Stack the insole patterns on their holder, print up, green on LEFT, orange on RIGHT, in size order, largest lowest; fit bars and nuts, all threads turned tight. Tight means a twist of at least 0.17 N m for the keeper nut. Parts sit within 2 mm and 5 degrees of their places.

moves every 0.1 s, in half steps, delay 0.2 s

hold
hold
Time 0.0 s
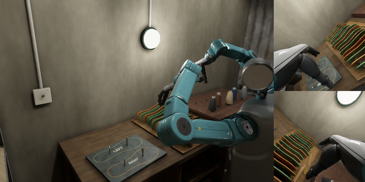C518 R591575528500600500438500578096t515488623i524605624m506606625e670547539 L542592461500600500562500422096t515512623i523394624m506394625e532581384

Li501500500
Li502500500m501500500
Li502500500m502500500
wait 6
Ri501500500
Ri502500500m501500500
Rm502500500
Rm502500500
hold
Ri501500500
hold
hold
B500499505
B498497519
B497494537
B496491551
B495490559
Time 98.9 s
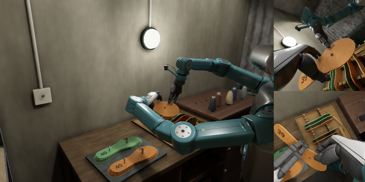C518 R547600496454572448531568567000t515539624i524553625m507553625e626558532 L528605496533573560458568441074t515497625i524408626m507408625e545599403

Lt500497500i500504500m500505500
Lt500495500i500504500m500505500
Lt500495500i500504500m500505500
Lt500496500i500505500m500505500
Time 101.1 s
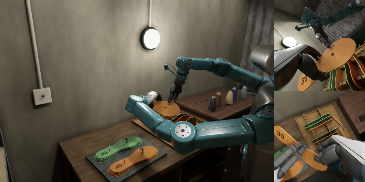C518 R547599496454572448531568567006t515535624i524557626m507557625e627557532 L528604496533573560458568441059t515491625i524415626m507419625e545599403

R530476527507492498500t500501500i500500499m500501500e528478522 L489512477490486499500
R545498516521478497500t500501500i500499500m500499500 L477526450480470498500
R560524502535464494500i500499500m500499500 L464538426470452495500e507490386
R576544493548452491500 L456546408464442492500e516474373
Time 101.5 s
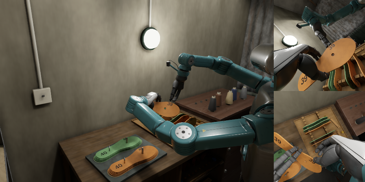C518 R553594501457574449528565571014t515532624i524561625m507562625e632553537 L526607493529576558462565434059t515491625i524415626m507419625e544600394

R587554486556442491500 L451550401461436492500t501483498i499509499m499508498e523464381
R593560486559438488500 L451552401458434493500e525462402
R593560486559438488500 L450552402458434493500e526460422
R594562484560440489500 L449554401458434493500e525462439
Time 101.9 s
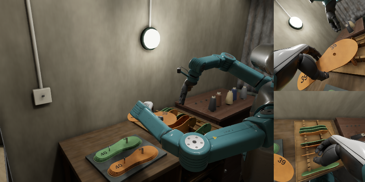C518 R570605500478592468499533594013t515533624i524561626m507561625e636549539 L516617473510589544500544410057t515490625i524416625m506420625e548593369

R595562483559440488500 L447556403460436494500
R586556485553446488500 L451558411463440494500
R573548487543454490500 L457558425467448495500
R549532493529470494500 L470546447477464496500
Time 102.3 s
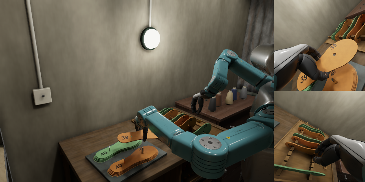C518 R591618498493600504458493590013t515533624i524561626m507561625e634545532 L504630451499598517545516412057t515490625i524416625m506420625e552588360

R525516496514486496500 L483528471487480497500
R508506499504496498500 L492514491493490499500
hold
L501500501t500483498
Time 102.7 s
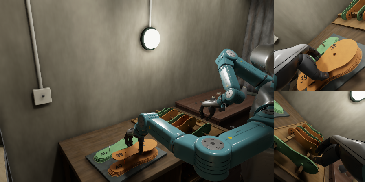C518 R599624497493598521441479578013t515533624i524561626m507561625e631545527 L499638441500600503564503424057t515490625i524416625m506420625e553588359

hold
R500502497
R500512497 L499500499503500497500
R501522499501500499500 L497502497504500493500
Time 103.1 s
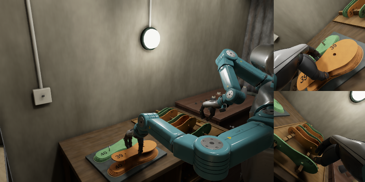C518 R600624497494598521441479578013t515533624i524561626m507561625e631545527 L499638441499600502565502424057t515490625i524416625m506420625e552588360

R501534499e480530498 L496504496505502491500
R499540499t500502500i500497500m500497500e476546506 L494504495506502490500
R500538500t500504500i500494500m500495500e480540504 L496506496507500493500
R500526500t500504500m500495500 L499508499
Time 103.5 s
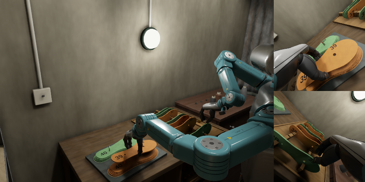C518 R600629497494597522441479578013t515533624i524561626m507561625e627551527 L498639440505600505565501424057t515490624i524416625m506420625e552588360

R501514499t500504500i500494500m500495500 L499510499
Rt500504500i500494500m500495500 L499514499
Rt500504500i500498500m500499500 L500514500
Rt500502499i499496498m500498499 L500510500
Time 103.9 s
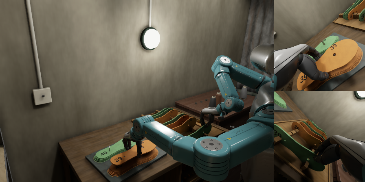C518 R600634497494597522441479578002t515538624i524555626m507555626e625554527 L498641440507599508565501424057t515490624i524416625m506420625e552589360

Rt501508497i498494497m499495497
Rt501514494i497490496m499492496
Rt502516494i497490496m499491496
hold
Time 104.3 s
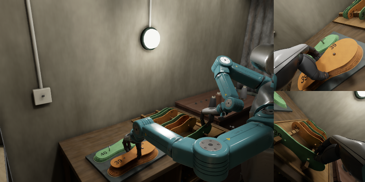C518 R600634497494597522441479578000t515539624i524554626m506554625e625554527 L498643440507599508565501424057t515490624i524416625m506420625e552590360

R500496500 L501500499
R501482499e505500512 L501504499
R501462499e512490516 L500512500t500487499i500506500m500506499
R501432501e528462517 L500520500t500496500i500502500m500502500
R499404501e549422508 L501524499t500501500i500499500m500499500
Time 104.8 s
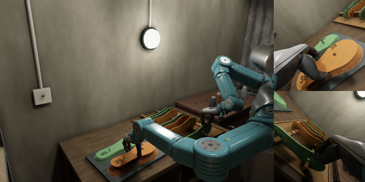C518 R599632496494598521441480578000t516540624i523553626m506553625e626553528 L498643440507599508565501424057t515490624i524416625m506420625e552590360

R489394501494506500500e557420508 L501518499t500501500i500499500m500499500
R476402500486514504500e549448517 L500510500t500502500i500498500m500498500
R448430502471530506500e525488523 Lt500502500i500498500m500498500
R418456505454546507500e504518525 L501498501t500505500i500495500m500493500
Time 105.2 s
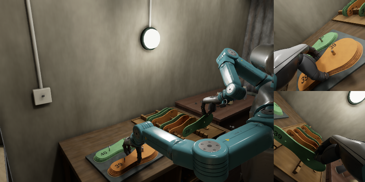C518 R598612497494598519444481580000t515539624i523553626m506553625e637540531 L498647440507599508565501424060t515491625i524414625m506418625e552591360

R401474506444558509500e490534523 L500480500t500510500i500490500m500487500
R396482506440564511500e481540515 L500456503503502500500t500508500i500493500
R393486504438566512500e473544506 L509432516509512502500i500497500
R393488504438566512500e472544499 L520420534517526505500t500502500i500499500m500497500
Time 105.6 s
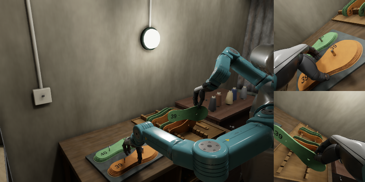C518 R580603496490599487476510597000t515539624i523553626m506553625e635545535 L498645440507599508565501424077t515499625i524406625m506409626e553590360

R395490504440564514500 L535416557529544510500
R401492503443560513500 L544418577539558513500
R422494500454548510500t501515494m499493496 L549418586545564513500
R448496499469532508500 L549418589546568514500
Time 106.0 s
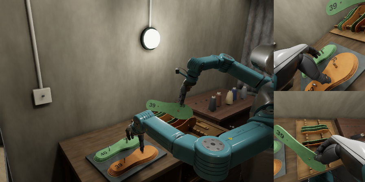C518 R557600496468583455518552583000t515539624i523553626m506553625e629555534 L503628450505597522544518412083t515502625i524404625m506404625e552589360

R473498497485516505500 L550420592546568514500e473524567
L550420592546568514500e470526588
L548424593546566514500e471526608
Rt500516494m500495498 L547436592545562513500e476518620
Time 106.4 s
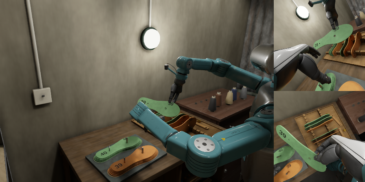C518 R547599496455572447531568566000t515539624i523553626m506552624e626558532 L514610470514586549496550413083t515502625i524404625m506404625e547593374

L542464582535546509500e485510607
L534490567522530506500
L523508544510514504500
L511516523
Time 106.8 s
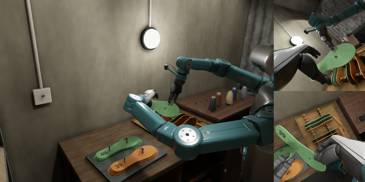C518 R547599496454572448530568567000t515539624i523553626m506552625e627558532 L524598488530572563461569439083t515502625i524404625m506404625e544596396

hold
L501502501
R500500500500502500500
hold
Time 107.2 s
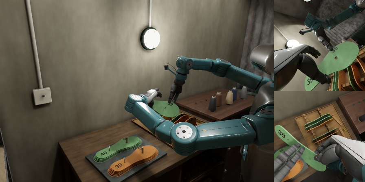C518 R547599496454572448530568567000t515539624i523553626m506552625e627558532 L527600493532570564458571443083t515502625i524404625m506404625e544598398

hold
L502506504499502499500t500498500i500503500m500502500
L503510508497506497500t500499500i500501500m500501500
L507516514497506497500t501494501i500503501m500503500
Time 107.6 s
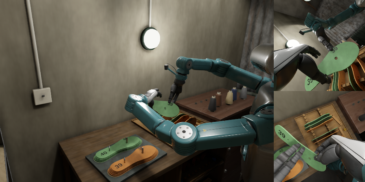C518 R547599496454572448531568566000t515539624i523553626m506552625e626558532 L527600493532570564458571443083t515502625i524404625m506404625e544598399

L508518515497504497500t500498500i500502500m500503500
R500498500 L508516512499502499500t500496500i500503500
L506510508t500502500i500499500
Lt500499500i500501500m500502500
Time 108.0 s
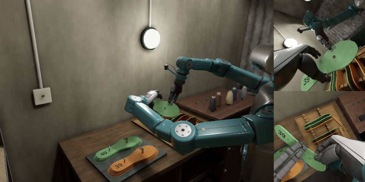C518 R547599496454572448531568566000t515539624i523553626m506552625e626558532 L528604496535571561458570443076t515498625i524408626m506407625e544599403

L501502501t500493500i500504500m500505499
Lt500501500i500499500m500501500
Lt500495500i500502500m500502500
Lt500501499m500503500
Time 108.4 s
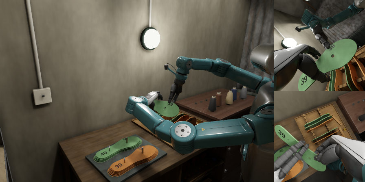C518 R547599496454572448531568566000t515539624i523553626m506552625e626558532 L529605496535571561458570443069t515494625i524410626m506411625e545599403

Lt500499499m500505500
Lt500498499i500503499m500505500
Lt500496500i500504500m500505500
Lt500495500i500505500m500505500
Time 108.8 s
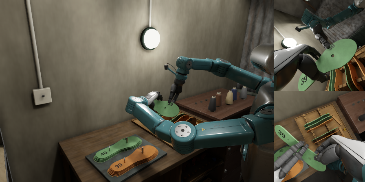C518 R547599496454572448531568566000t515539624i523553626m506552625e626558532 L529605496535571561458570443066t515494624i524412625m506415625e545599403

Lt500499500i500501500m500505500
Lt500494500i500503500m500502500
Lt500487500i500505500m500504499
Lt501482499i500508500m500506499
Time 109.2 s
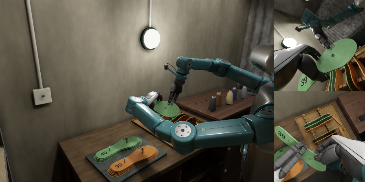C518 R547599496454572448531568566000t515539624i523553626m506552625e626558532 L529605496535571561458570443062t515493624i524414625m506418625e545599403

hold
Rt500516494i499491497 L500500500t501483499i499509500m500508499
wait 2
R500498500t500508497i498496498m500497498 L500496500
R500496500t500501500i499500500m500499500 L500494500
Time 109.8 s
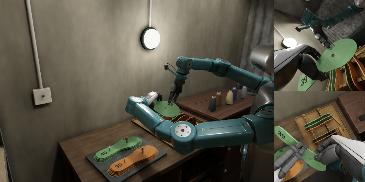C518 R547599496454572448531568566000t515539624i525553626m506552625e626558532 L529605496535571561458570443060t515491625i523414625m506418625e545599403

R500496500t500499500i499501500m500501500
R500498500t500499500i500502500m500502500
Rt500498500i500502500m500503500
R501498501t500498500i500503500m500503500
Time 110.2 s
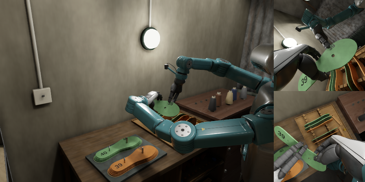C518 R547598496454572448531568566003t515537624i524555626m506554625e627558532 L529604496535571561458570443060t515491625i523414625m506418625e544599403

R506490508t500494500i500508500m500507500
R511482518t500496500i500507499
R516474527503498500500m500505500 L493504496496494499500
R519474538507492498500t500501500i500499500m500501500 L481512488491486498500
R515494553518480497500i500498500m500499500 L459524471481470497500
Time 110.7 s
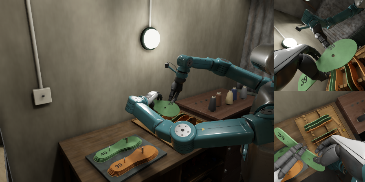C518 R549596498454572448531568567014t515532624i524562625m506561625e629556534 L529604496535571561458570442060t515491625i523414625m506418625e544599402

R508522569532466494500 L436538457469454496500
R505544582545452492500e508502512 L420548448461442495500e498474426
R506556596555444490500e511504518 L410552445457434494500e500464433
R506560602559440491500e514508523 L407552445456432493500e501458450
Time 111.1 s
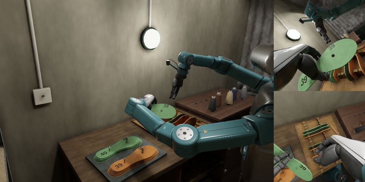C518 R552597511466582454519554582013t515533624i524561625m506561625e631556538 L518611489522581555477559422060t515491625i523414625m506418625e544596390

R506564602559440491500e519508527 L407552445457432494500
R508564600559440491500e522512533 L405556445456432496500
R507562597559440491500 L406558446454434494500
R508560590555444492500 L413558450459438495500
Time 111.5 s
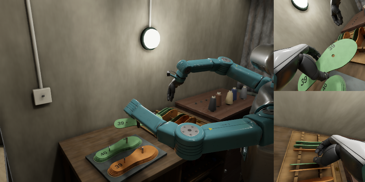C518 R554610534487598483481515597012t515533624i524560625m506561625e635558544 L497623477504595532523530408060t515491625i523414625m506418625e544588384

R508556579546452493500 L422560458464446495500
R505538552532468494500 L447546472476462497500
R505518528518482497500 L472528486486480501500
R502506510508492499500 L488512492493492502500
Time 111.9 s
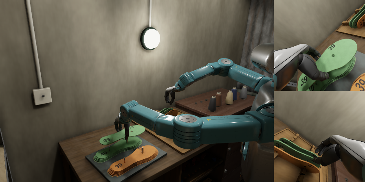C518 R556622553494599516446483582012t515533624i524560625m506561625e640562550 L480636466500600506561504421060t515491625i523414625m506418625e543584393

hold
hold
R500500500 L501500501
R500502500 Lt502483498
